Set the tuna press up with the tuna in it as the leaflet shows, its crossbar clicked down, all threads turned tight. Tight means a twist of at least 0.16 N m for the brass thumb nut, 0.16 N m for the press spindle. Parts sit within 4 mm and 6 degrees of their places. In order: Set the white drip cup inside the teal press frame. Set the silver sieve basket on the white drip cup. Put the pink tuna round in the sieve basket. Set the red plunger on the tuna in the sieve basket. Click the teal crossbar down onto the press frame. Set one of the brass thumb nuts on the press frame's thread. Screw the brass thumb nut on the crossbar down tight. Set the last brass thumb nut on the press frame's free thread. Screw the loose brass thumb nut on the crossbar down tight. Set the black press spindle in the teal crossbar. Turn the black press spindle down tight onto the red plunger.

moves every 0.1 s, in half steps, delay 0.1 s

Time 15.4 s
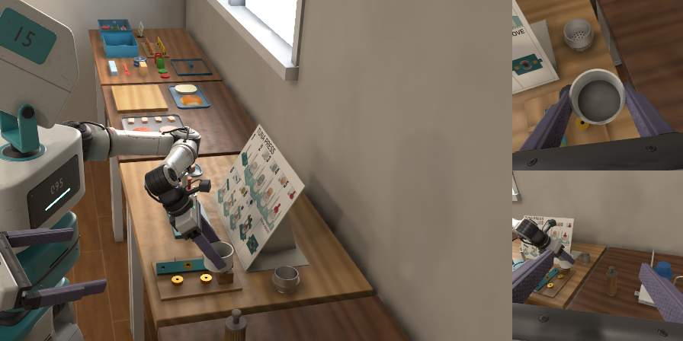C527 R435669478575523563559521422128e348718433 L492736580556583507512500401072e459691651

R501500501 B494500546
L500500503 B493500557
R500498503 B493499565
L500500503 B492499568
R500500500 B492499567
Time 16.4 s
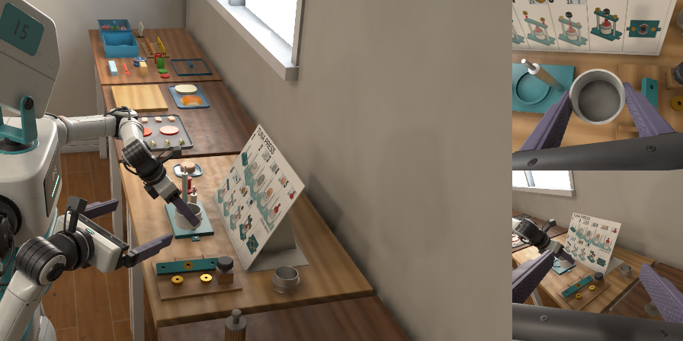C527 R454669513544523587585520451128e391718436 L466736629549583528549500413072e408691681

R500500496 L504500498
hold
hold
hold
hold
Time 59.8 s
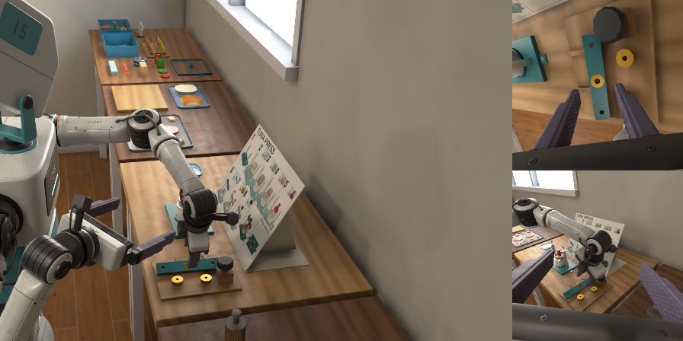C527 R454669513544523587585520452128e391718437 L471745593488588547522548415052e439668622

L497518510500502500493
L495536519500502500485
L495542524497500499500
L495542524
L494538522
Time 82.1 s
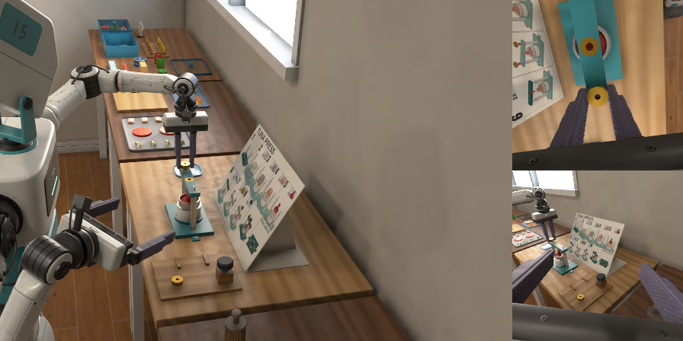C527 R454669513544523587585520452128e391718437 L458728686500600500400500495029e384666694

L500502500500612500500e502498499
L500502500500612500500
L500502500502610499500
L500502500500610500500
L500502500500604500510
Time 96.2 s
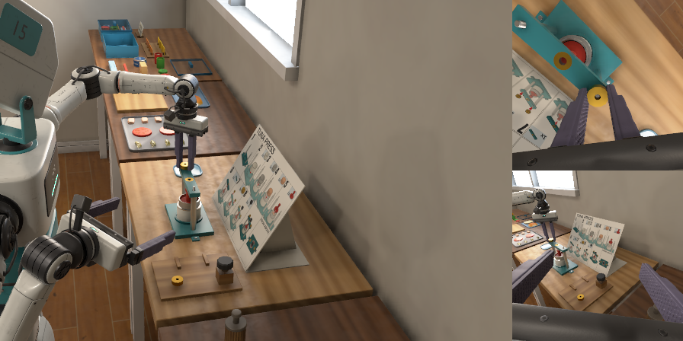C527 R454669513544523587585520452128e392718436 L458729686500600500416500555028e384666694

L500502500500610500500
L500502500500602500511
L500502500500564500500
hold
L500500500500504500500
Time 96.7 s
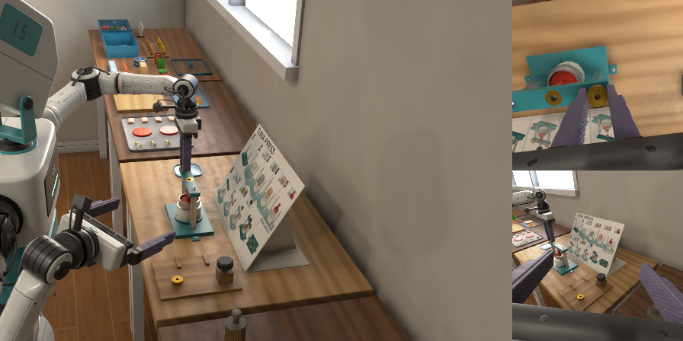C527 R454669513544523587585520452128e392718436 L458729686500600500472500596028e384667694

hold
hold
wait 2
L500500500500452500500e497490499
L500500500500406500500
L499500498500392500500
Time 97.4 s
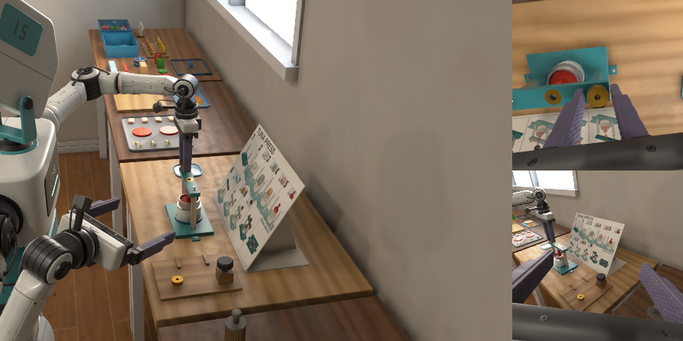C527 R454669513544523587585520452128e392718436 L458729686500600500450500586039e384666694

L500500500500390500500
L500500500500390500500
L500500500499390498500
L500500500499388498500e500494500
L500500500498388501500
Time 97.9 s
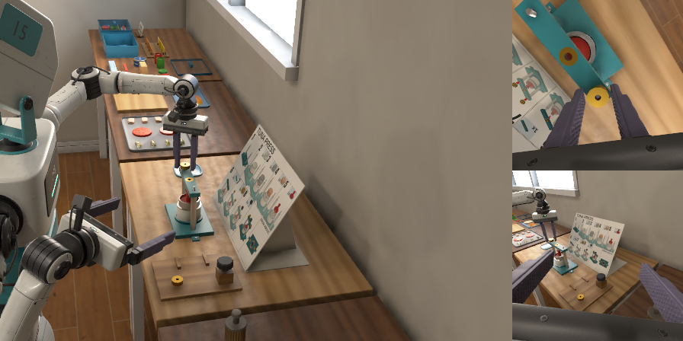C527 R454669513544523587585520452128e392718436 L458729686500600500400500500039e384666694

L500500500500390500500
L500502500500390500500
L500500500500390500500e497492499
L500500500500390500500
L502498499500390500500
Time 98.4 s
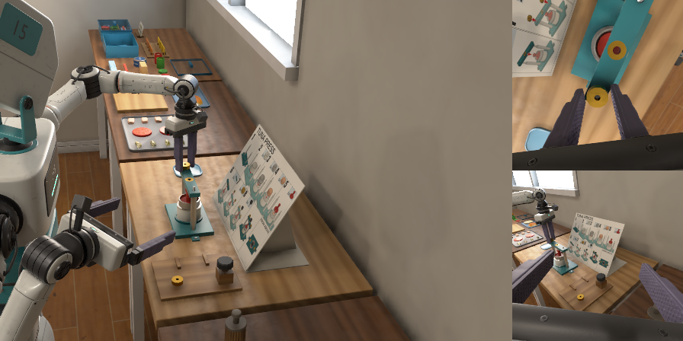C527 R454669513544523587585520452128e392718436 L458729686500600500450500414039e384665694

L500500500500390500500
L500500500500390500500
L500500500500388500500
L500500500500388500500e496494500
L500500500500390500500
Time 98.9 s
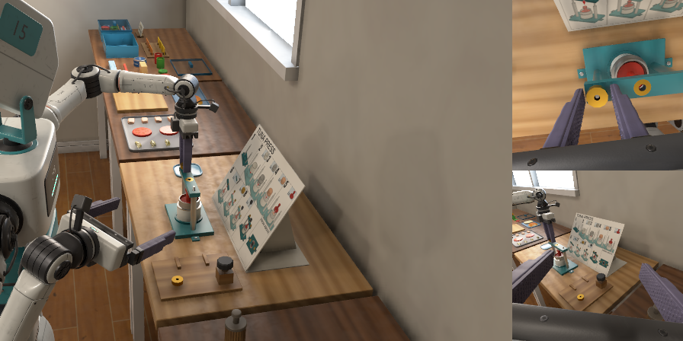C527 R454669513544523587585520452128e392718436 L458729685500600500550500413039e384665694

L500500500500390500500
L498500501500390500500
L498500501500390500500e496492500
L500500500500390500500
L502500499500390500500
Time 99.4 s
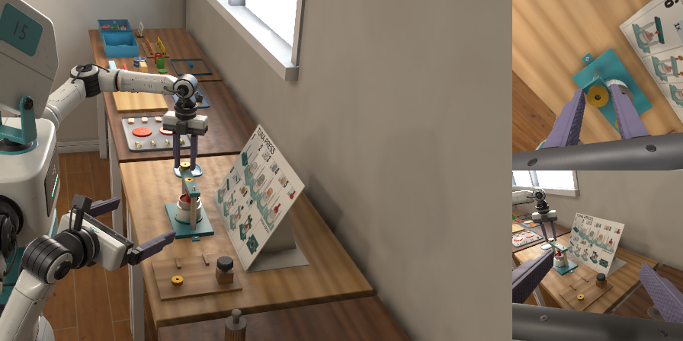C527 R454669513544523587585520452128e392718436 L458729686500600500600500500039e383664694

L500500500500390500500
L500500500500390500500
L500500500500396500500
L500500500500436500500
L500500500500478500500
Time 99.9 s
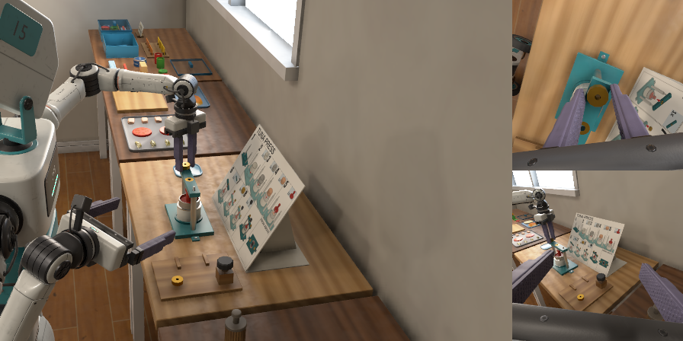C527 R454669513544523587585520452128e392718436 L458729685501600500556500583039e383664694

hold
L500500500500500500461
hold
hold
hold
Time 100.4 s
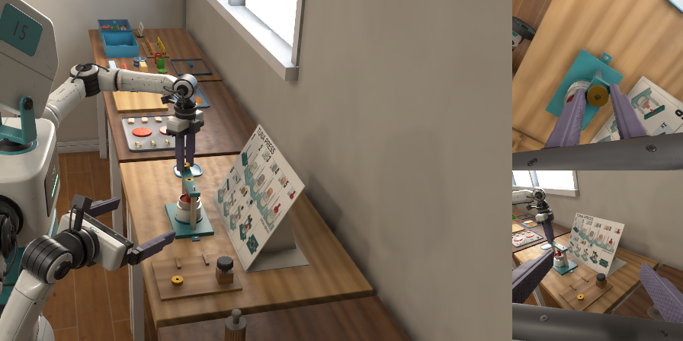C527 R454669513544523587585520452128e392718436 L458729686501600500553500585028e383664694

L500500500500508500500
L500500500500546500500e502496499
L500500500501588502500
L500500500501608502500
L500500500500610500500
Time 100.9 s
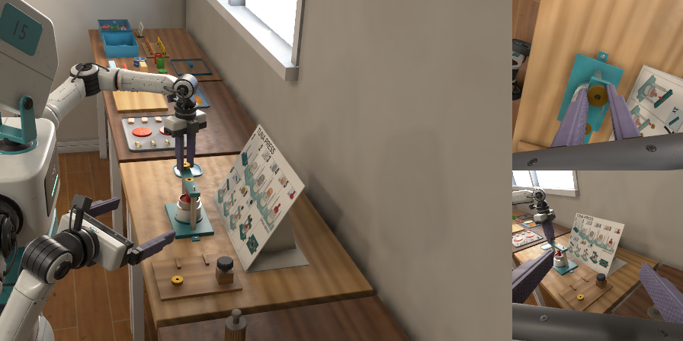C527 R454669513544523587585520452128e392718436 L458729685500600500584500554028e384664694

L500500500500610500500e500500500
L500500500500610500500
L500502500500610500500
L500502500500610500500
L500502500502612499500e500498500
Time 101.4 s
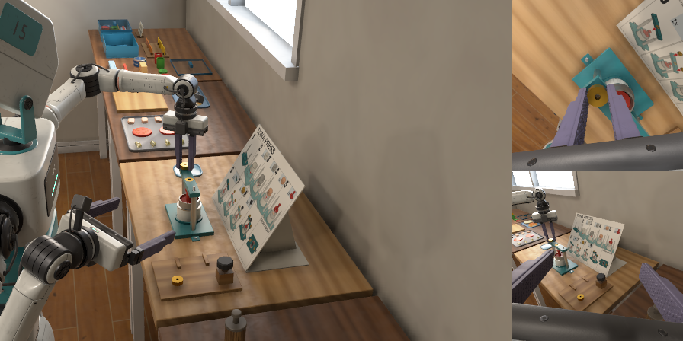C527 R454669513544523587585520452128e392718437 L458729685500600500589500454028e384665694

L500502500502612499500
L500502500500610500500
L502502499500610500500
L502502499502612499500
L502502499500612500500e502500499
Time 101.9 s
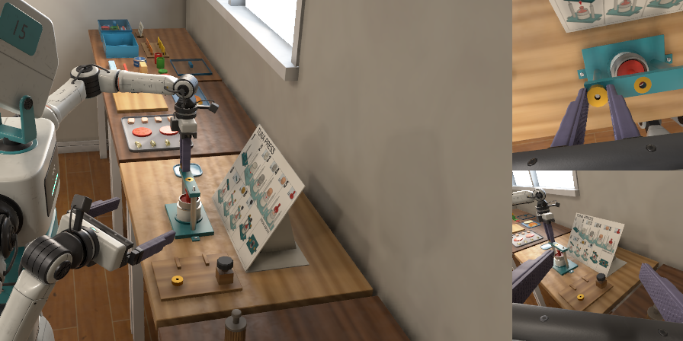C527 R454669513544523587585520452128e391718437 L458729686500600500505500400028e384666694

L502502499500610500500
L502502499502610499500
L502502499500610500500
L502502499500610500500e500500500
L502502499499612498500
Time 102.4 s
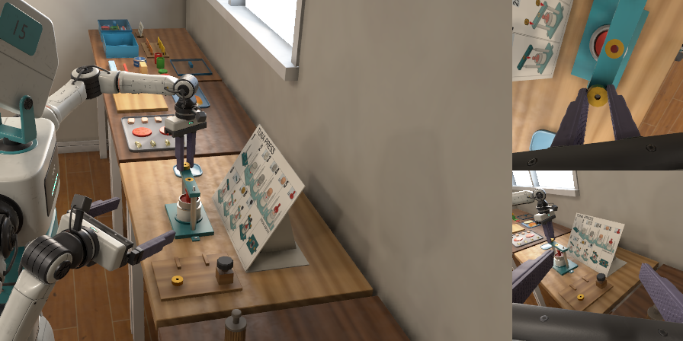C527 R454669513544523587585520452128e391718437 L458729686500600500416500445028e384666694

L502502499499612498500
L502502499500610500500
L502502499500610500500e496498500
L502502499499612498500
L500502500500612500500
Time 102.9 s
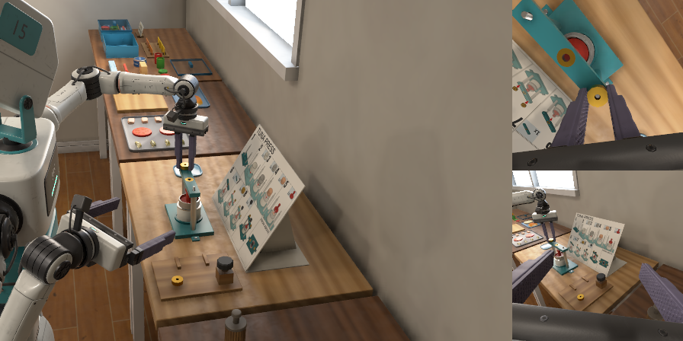C527 R454669513544523587585520452128e392718436 L458729686500600500411500546028e384666694

L500502500500610500500
L500502500500602500511
L500502500500564500500e500498500
hold
L500500500500504500500
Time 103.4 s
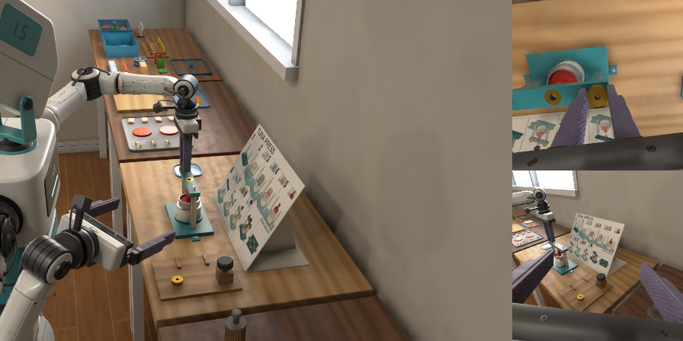C527 R454669513544523587585520452128e392718436 L458729686500600500471500596039e384667694

hold
hold
hold
L500500500500452500500
L500500500500406500500
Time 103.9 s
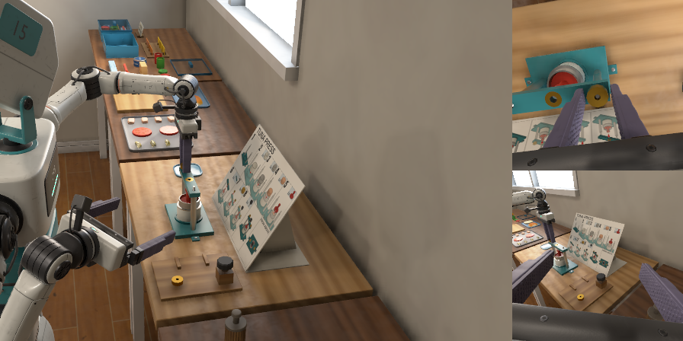C527 R454669513544523587585520452128e392718436 L458729686500600500459500591039e384667694

L500500500500392500500
L500500500499390498500e500494500
L500500500499388498500
L500500500500390500500
L500502500500390500500
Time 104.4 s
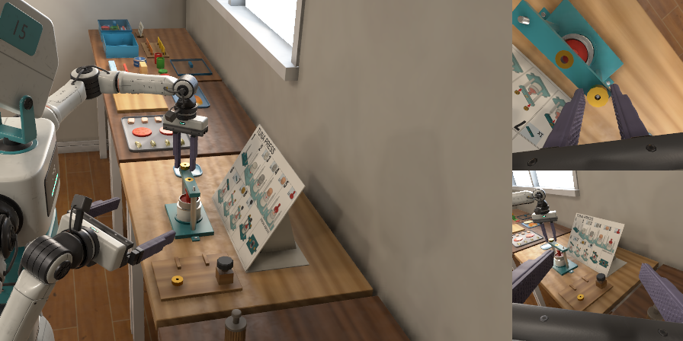C527 R454669513544523587585520452128e391718437 L458729686500600500401500511039e384666694

L500500500500390500500e502496499
L500500500500390500500
L502500499499390498500
L500500500499390498500e496494500
L500500500500388500500
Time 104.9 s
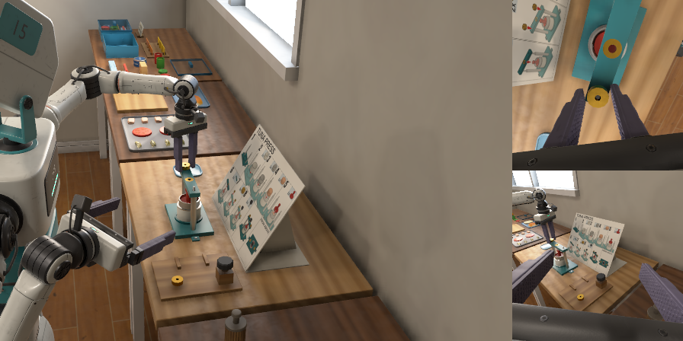C527 R454669513544523587585520452128e392718436 L458729686500600500441500419039e384665694

L500498500500388500500
L500500500500390500500
L498502501500390500500
L500500500500390500500
L500500500500390500500e497490499
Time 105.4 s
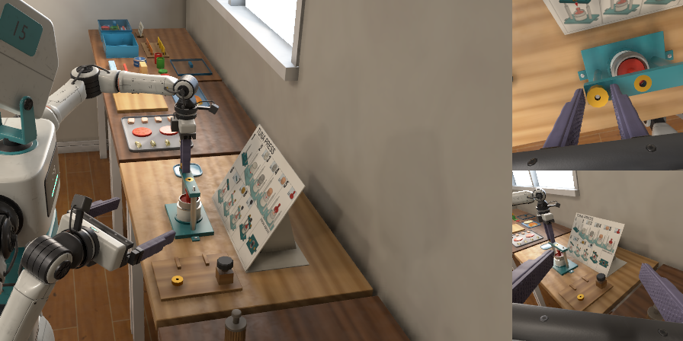C527 R454669513544523587585520452128e392718436 L458729686500600500540500408039e384665694

L500500500500390500500
L500500500500390500500
L500500500500390500500
L500500500500390500500
L500500500500396500500
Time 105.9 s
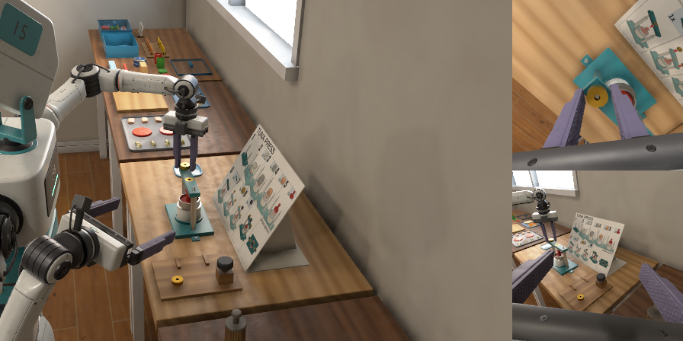C527 R454669513544523587585520452128e392718436 L458729686500600500599500489039e384664694

L500500500500436500500
L500500500500478500500
hold
L500500500500500500461
hold
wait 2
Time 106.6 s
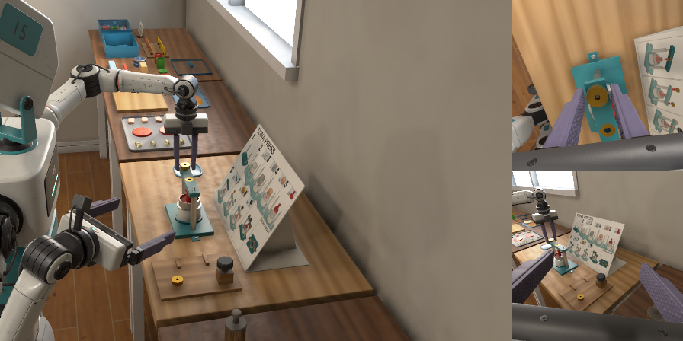C527 R454669513544523587585520452128e392718436 L459729686500600500598500518039e384665694

hold
hold
L500500500500508500500
L500500500500542500500e496494500
L500500500500580500500
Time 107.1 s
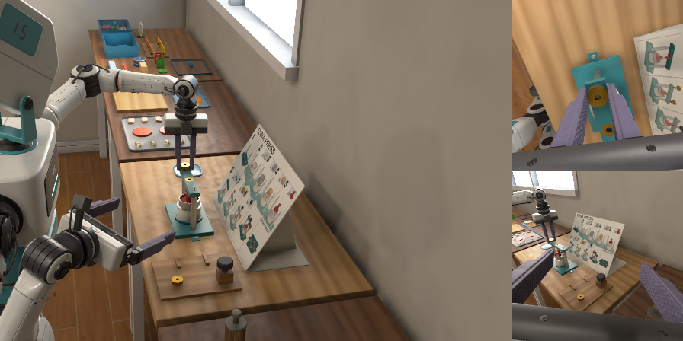C527 R454669513544523587585520452128e392718436 L458729686500600500600500504029e384664694

L500500500500598500500
L500500500500600500500
L500500500500600500500
L500500500500602500500e500498500
L500500500500602500500
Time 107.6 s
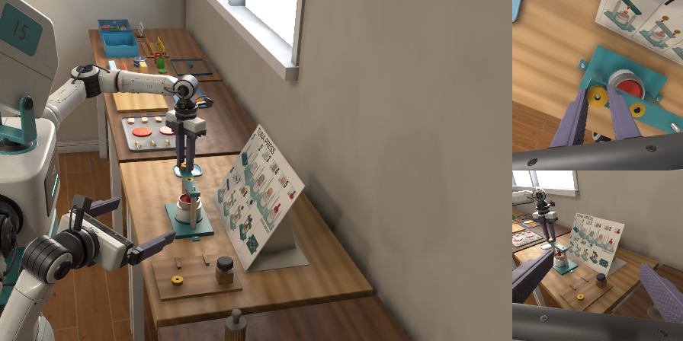C527 R454669513544523587585520452128e392718436 L458729686500600500562500422029e384665694

L500500500500600500500
L500500500500600500500
L500500500500602500500
L500500500500602500500e502498499
L500500500500600500500
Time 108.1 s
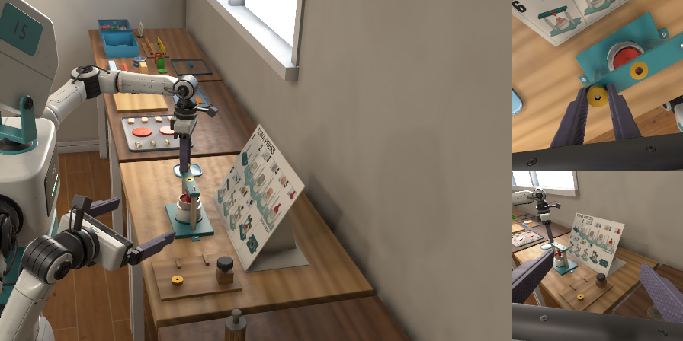C527 R454669513544523587585520452128e392718437 L458729686500600500472500404029e384665694

L500500500500600500500
L500500500500602500500
L500500500500602500500
L500500500500600500500e500500500
L500500500500600500500
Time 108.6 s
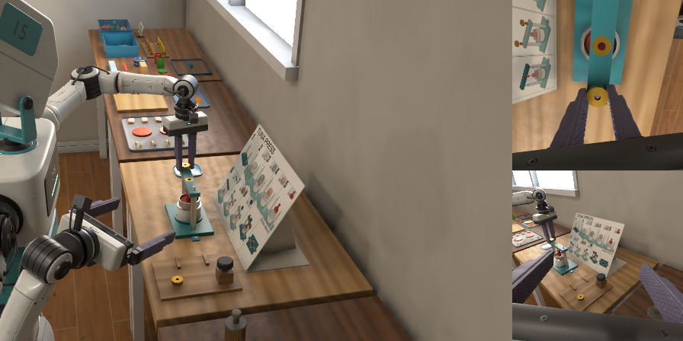C527 R454669513544523587585520452128e392718436 L458729686500600500405500467029e384666694

L500500500500600500500
L500500500500590500500
L500500500500574500500e502498499
L500500500500560500500
L499500498500546500500
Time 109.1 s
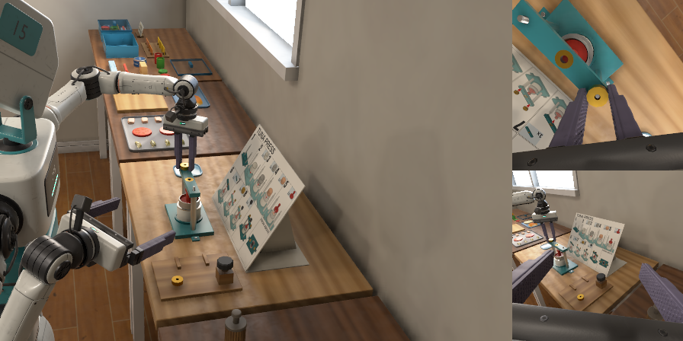C527 R454669513544523587585520452128e392718436 L458729686500600500408500540030e384666694

L500500500500526500500
L500500500
hold
hold
L500500500500502500515
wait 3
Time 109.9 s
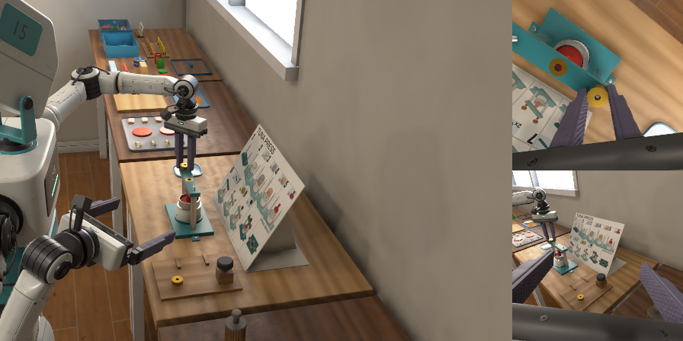C527 R454669513544523587585520452128e392718436 L458729686500600500413500550033e384667694

hold
hold
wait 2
L500478496500498500500
L502456484500494500500
L504454453500476500500
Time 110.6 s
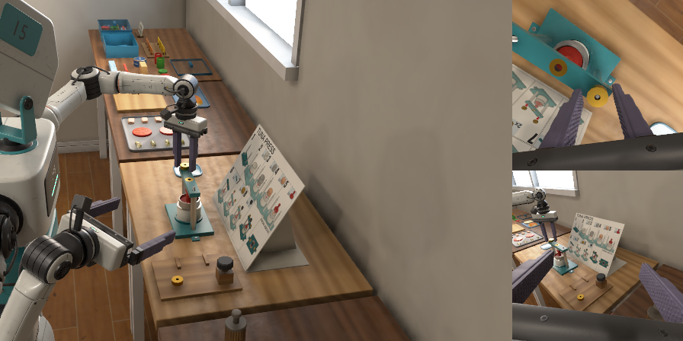C527 R454669513544523587585520452128e392718436 L458726685500600500413500549044e384665694

L506466420500454500503e521478489
L508482404500446500500e526474485
L508494399500446500505
L507504397500444500500
L506512398498442501500
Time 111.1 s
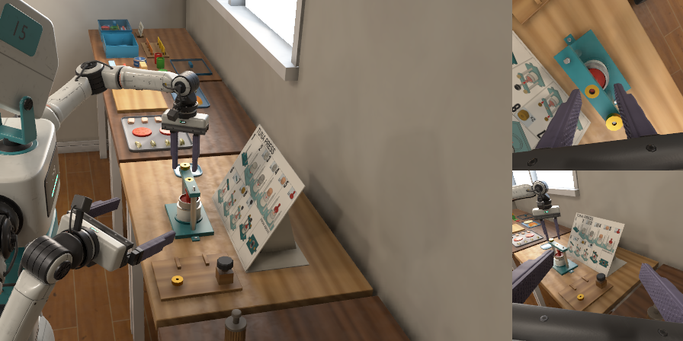C527 R454669513544523587585520452128e392718436 L460720662500600501400500509049e392660690

L506520400498440501500
L507524402497440499503
L505528401497438499500e545486468
L503530402497438499500
L503532403500438500500
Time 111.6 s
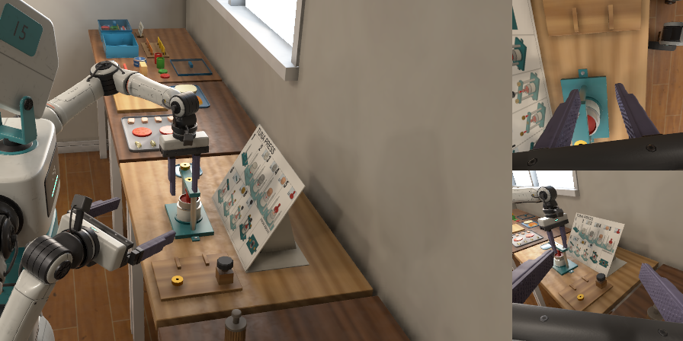C527 R454669513544523587585520452128e392718436 L462726634500600500412500453052e405656681

L504536405500436500504
L505538407497436499500
L503542408497436499500
L504546410499436498500e551498440
L503550412500436500504
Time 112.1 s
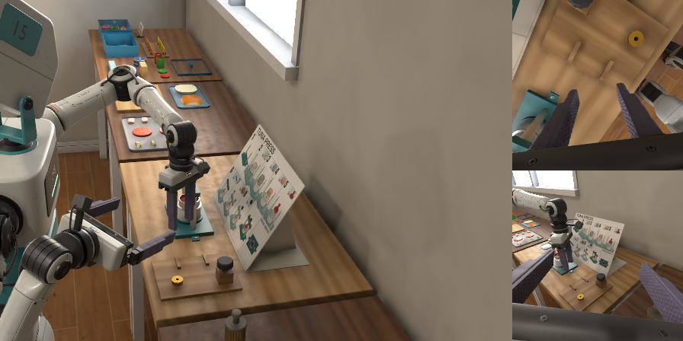C527 R454669513544523587585520452128e392718436 L463737608500600500453500412056e421656666

L504550414497438499500
L504548420497442499500
L502538436499452498500
L501526454500466500500
L500512474500482500500
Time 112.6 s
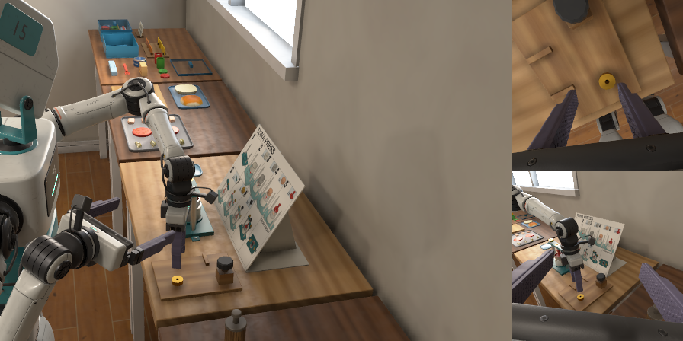C527 R454669513544523587585521452128e392718436 L463749588500600500503500400060e431659650

hold
hold
L501500502
hold
hold
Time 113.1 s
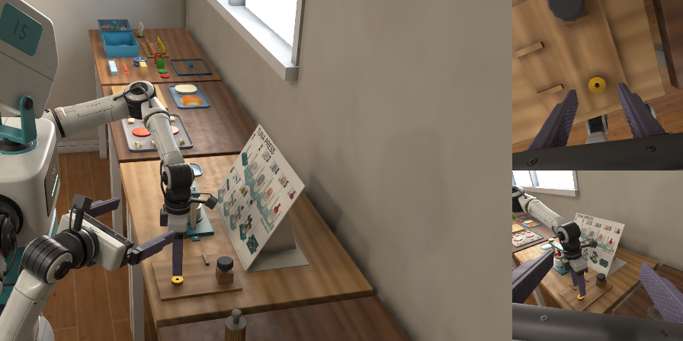C527 R454669513544523587585520452128e392718436 L464750586500600500508500400060e431660649

L498522501500500500488
L498542501500500500485
L500548500
L500542500
L500538500499500498500
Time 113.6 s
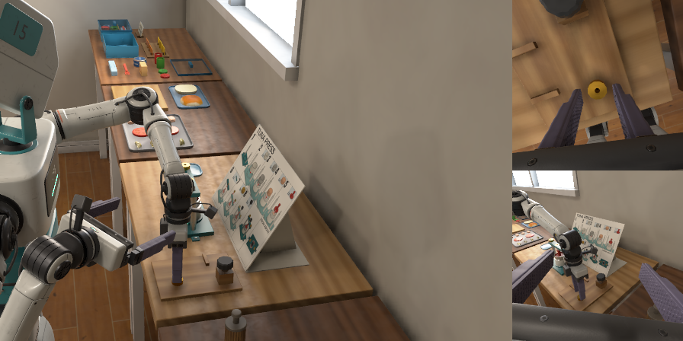C527 R454669513544523587585521452128e392718436 L463759586500600500508501400045e433665648

L500532500
L500518500
L500506500
hold
L501500502500500500460
L501500502500500500460
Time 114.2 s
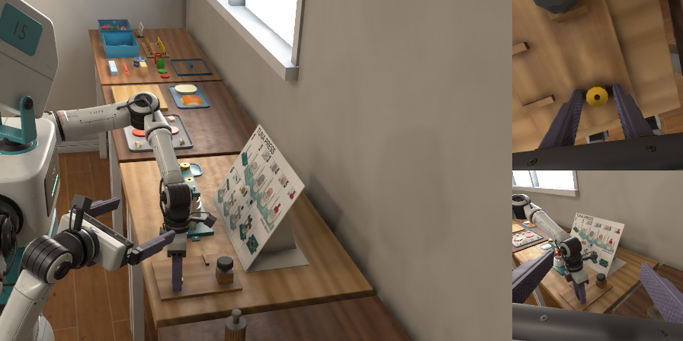C527 R454669513544523587585520452128e392718436 L463764586500600500508500400045e433667648

L500500500500500500460
hold
L500500500500500500463
hold
L500496500
L500482500
L500466500
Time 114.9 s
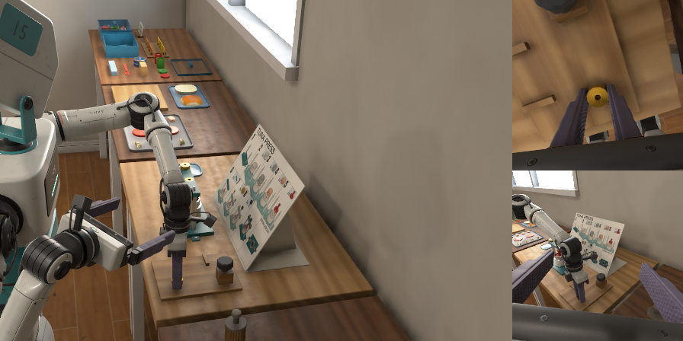C527 R454669513544523587585520452128e392718436 L463763586500600500508500400029e433666649

L500460500
L500462500e494474502
L500478500
hold
hold
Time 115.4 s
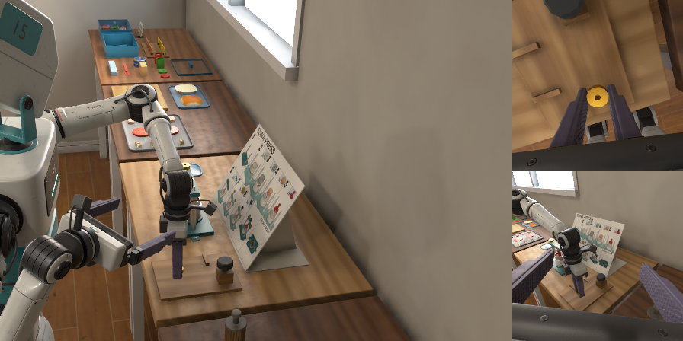C527 R454669513544523587585520452128e391718437 L463755586500600500508500400029e432662649

hold
L502490516500482500500
L504480537500460500500
L507468560498440501500
L510462576498426501500
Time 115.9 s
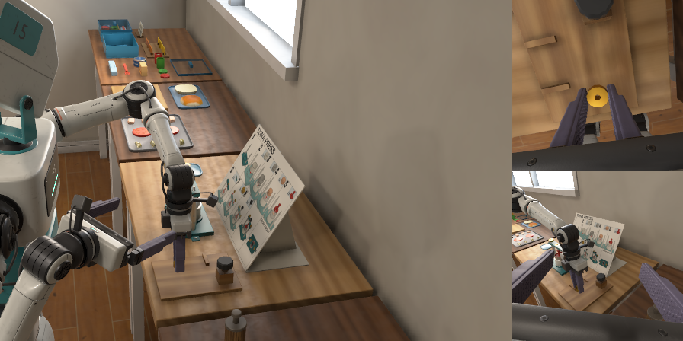C527 R454669513544523587585520452128e391718437 L464751593500600500535499406029e429659655

L510458582501418502500
L511456584501416502500
L513456585503414501500e457472544
L512456586503414501500e457470537
L511456584500414500500e457476537
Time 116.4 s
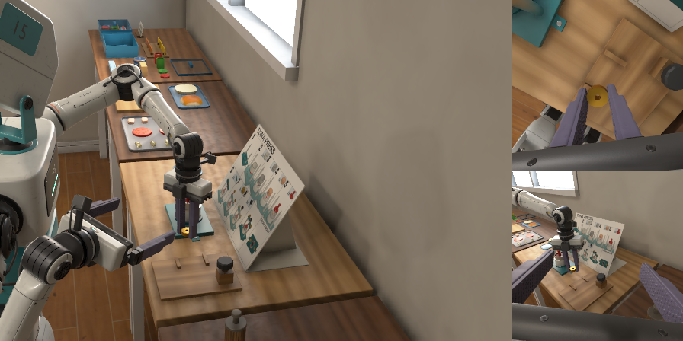C527 R454669513544523587585521452128e392718436 L468739617500600500592500460029e417652669

L509456585500414500500e456480535
L512456586501414502500
L511456584501414502500
L511458580503418501500
L511462573502426499500
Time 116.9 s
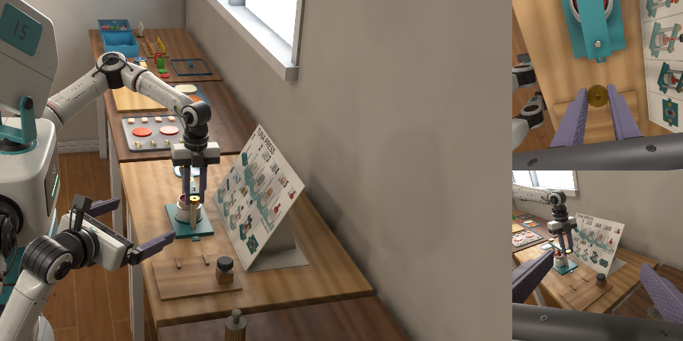C527 R454669513544523587585520452128e392718436 L470727640500600499592500539029e406648677

L507472558502444499500
L505480539500462500500
L503490518501480502500
hold
L500500500502500499500
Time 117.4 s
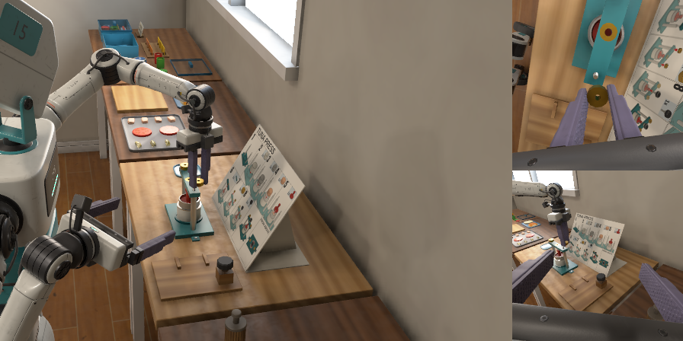C527 R454669513544523587585520452128e392718436 L472723649499600500575501566029e403647679

hold
hold
L489504511
L481506521
L482510520
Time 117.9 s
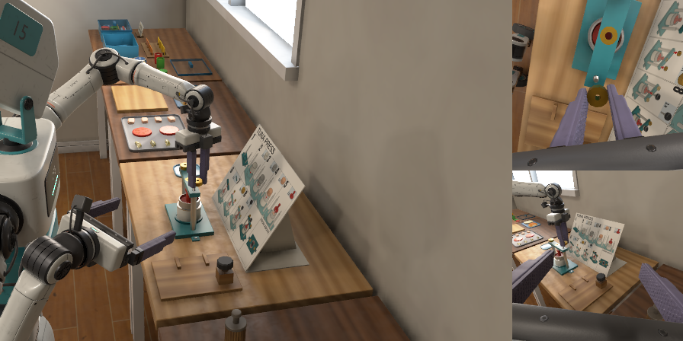C527 R454669513544523587585521452128e392718436 L470723651500600500575500566029e401648681

L488512513
hold
L498502501
hold
hold
hold
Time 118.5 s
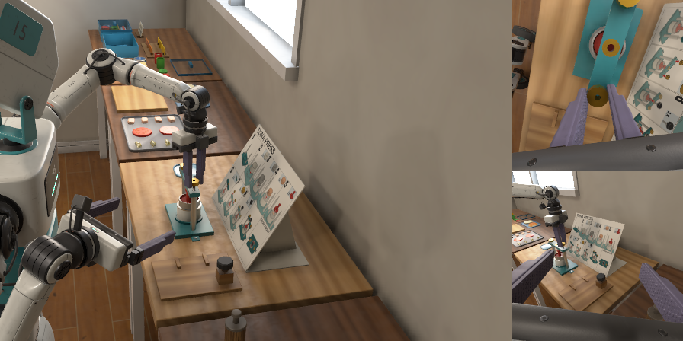C527 R454669513544523587585520452128e392718436 L468725653500600500575500566029e399649682

L500504500
L500510500
L500512500
L500510500
L500510500
L500508500
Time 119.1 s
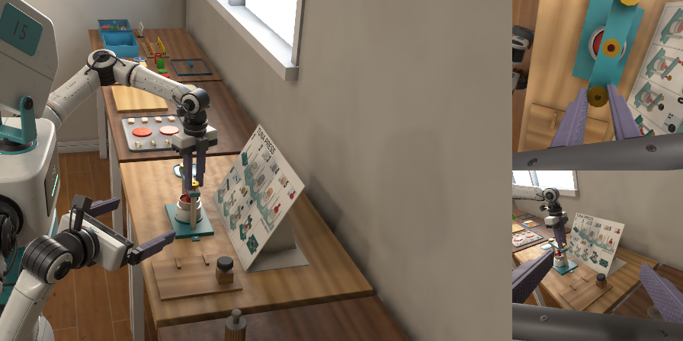C527 R454669513544523587585520452128e392718436 L468728653500600500575500566029e400650682

hold
hold
L500504500498546501500e500500500
L500504500498592501500
L500504500500610500500
